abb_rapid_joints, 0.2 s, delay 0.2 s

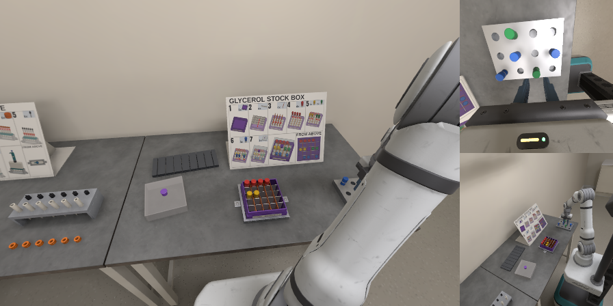R joints 51 17 117 0 46 40, 342 -347 890, 0 1 -100, -100 1 0, 29. Torso joints 402. Base. Camera 6 139 1439, 73 -9 -68, -12 -99 0
MoveAbsJ [50.9,17.3,116.6,0.2,46.4,39.8], vmax, fine, tool0;
g_MoveTo 28.7;
Set_torso [401.9];
Set_base [0.0,0.0,0.0];

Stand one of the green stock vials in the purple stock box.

MoveAbsJ [51.5,18.3,115.9,-0.1,45.9,39.4], vmax, fine, tool0;
